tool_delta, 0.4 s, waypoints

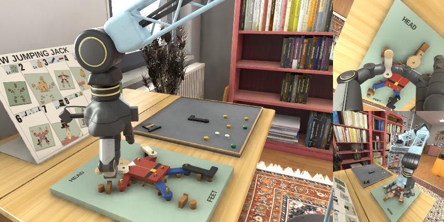R -129 343 538, 0 100 2, -4 -2 100, 12, tips 0 -20 158, 30 118 163, 0 16 160, -30 121 160. Base. Camera 421, 0 35 94, 100 1 0

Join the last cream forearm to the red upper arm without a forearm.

R506493513501501501497t500502499i500500499m500499499r500501499 B500500500
